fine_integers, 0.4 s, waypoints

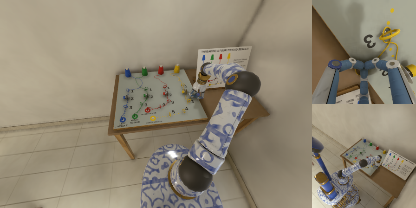R 563 -226 780, 1 1 -100, 84 55 1, 1, tips 0 -9 132, 8 5 132, -7 4 133. Base. Head -6 51. Camera 15 143 1426, 62 -7 -78, -11 -99 0
56348,-22567,78024,14954,27560,187,149,0,-902,13250,786,472,13229,-692,409,13301,0,0,0,-1133,8974

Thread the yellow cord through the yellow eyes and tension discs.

56343,-22590,77945,14956,27562,176,0,0,-111,13224,269,182,13254,-80,70,13255,-8,22,12,-1115,8973
